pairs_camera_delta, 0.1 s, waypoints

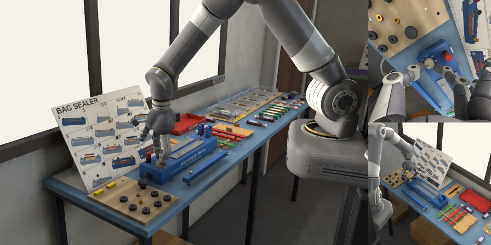R -81 113 1185, -4 92 38, -38 -37 85, 20, tips 0 -24 176, 30 125 157, 0 20 178, -30 122 160. Base. Camera 595, 3 -94 -34

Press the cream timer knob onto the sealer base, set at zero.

position x=+0 y=+1 z=+0 rotation rx=+0.4 ry=+0.4 rz=-0.7 grip=-11 thumb thumb_x=+0 thumb_y=+6 thumb_z=+0 index index_x=+0 index_y=-1 index_z=+0 middle middle_x=+0 middle_y=-6 middle_z=+0 ring ring_x=+0 ring_y=+3 ring_z=-2 | base forward=+1 left=+0 turn_left=+0.0
